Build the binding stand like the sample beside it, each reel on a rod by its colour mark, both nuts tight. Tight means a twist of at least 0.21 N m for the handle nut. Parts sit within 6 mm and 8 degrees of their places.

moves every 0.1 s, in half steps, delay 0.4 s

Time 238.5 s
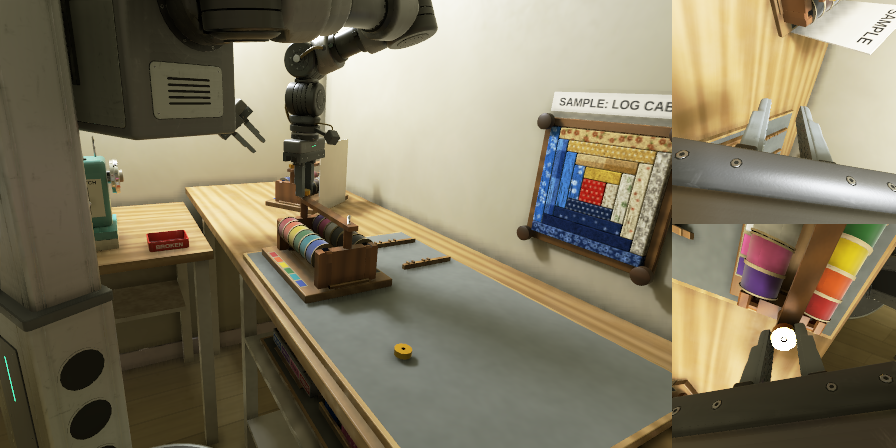C518 R479563491500600500445500417025e528467466 L442544551564571530563429532030e343485562

hold
hold
hold
hold
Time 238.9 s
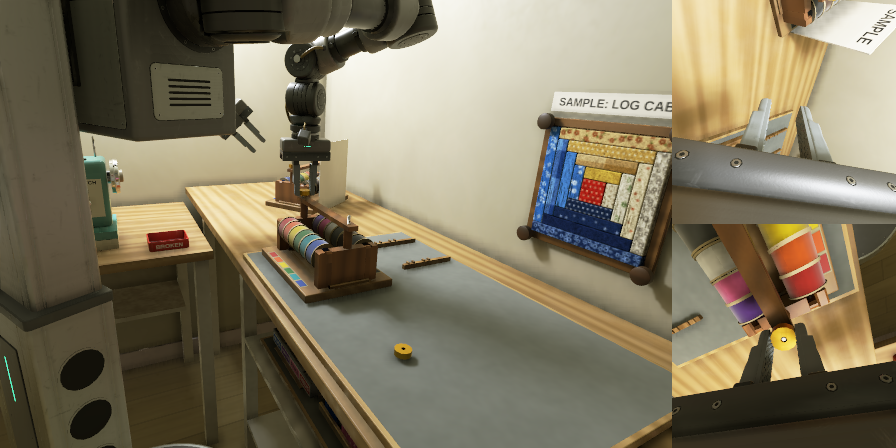C518 R480563491500600500402500480025e528467466 L442544551564571530563429532030e343485562

hold
R499500498500500500511
hold
hold
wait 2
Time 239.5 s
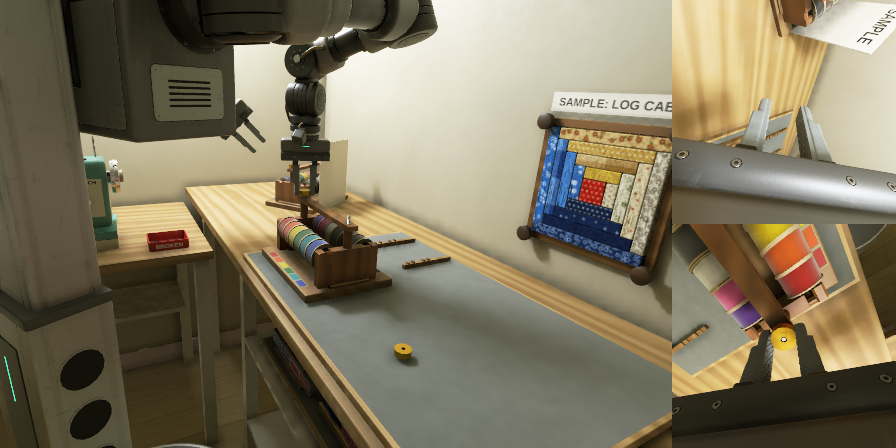C518 R480563491500600500401500486025e528467466 L442544551564571530563429532030e344485562

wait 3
R500484500
R500468500
R500466500
R499474498
